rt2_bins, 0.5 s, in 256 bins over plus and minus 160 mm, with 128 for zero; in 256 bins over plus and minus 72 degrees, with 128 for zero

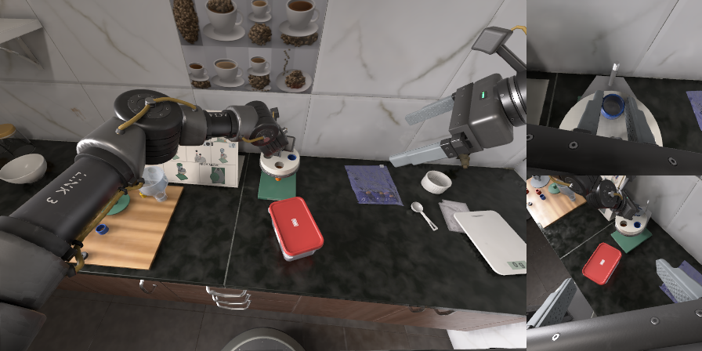R 427 -260 466, 41 49 -77, 83 -55 9, 110. L 731 -73 198, 71 -21 -67, -29 -96 -1, 30. Base. Camera 128 -1 707, 66 -1 -75, -1 -100 0

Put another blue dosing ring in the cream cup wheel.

0 128 128 128 128 128 128 0 127 128 122 128 128 128 255 128 128 128
